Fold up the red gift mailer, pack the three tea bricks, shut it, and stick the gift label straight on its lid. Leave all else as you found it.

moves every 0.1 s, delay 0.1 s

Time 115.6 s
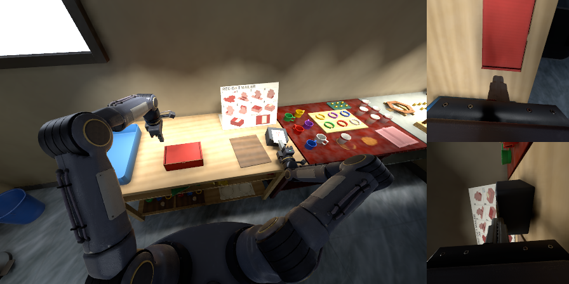C549 R604669399498499600500600501000e617600305 L433643377500600500517500401000e429558303 E491549

hold
R499499493
R499498485
R498489470
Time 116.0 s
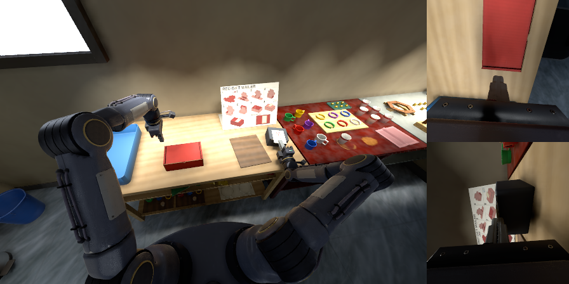C549 R604669398498499600500600501000e617599305 L433643377500600500517500401000e429558303 E491549

R495479462
R481472468
R465469478
R451471486500496500500
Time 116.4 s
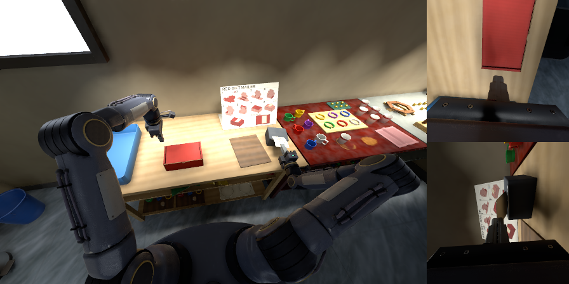C549 R596658384498500600500600500000e617587298 L433643377500600500517500401000e429558303 E491549

R441475488499491500500
R435485489498486500500
R432495491498481500500
R430499492498478499500
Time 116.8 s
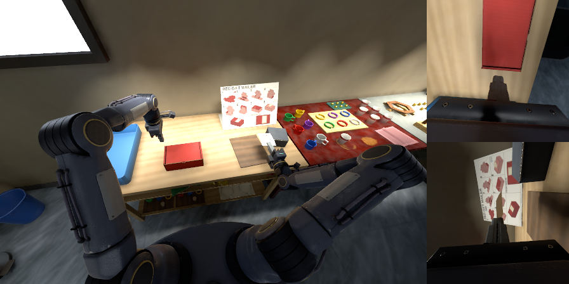C549 R573652380483502599500600498000e613581300 L433643377500600500517500401000e429558303 E491549

R429500491497478499500
R430500490498481500500
R433500490499486500500
R435500491500493500500
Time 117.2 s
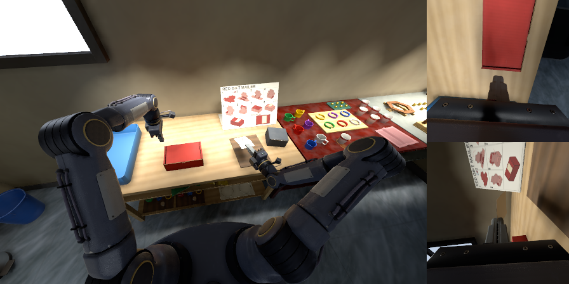C549 R543652376455506589502600495000e609582307 L433643377500600500517500401000e429558303 E491549

R435499492
R435499491
R438499491501501500500
R436499491501501501500
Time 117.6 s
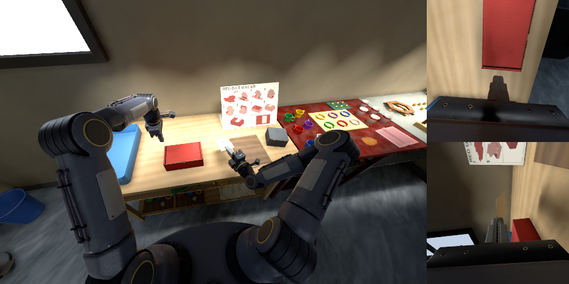C549 R515652373452505588502600495000e599590322 L433643377500600500517500401000e430558303 E491549

R437500492501502501500
R438502493502504500500
R439504494502506500500
R440506494502508501500
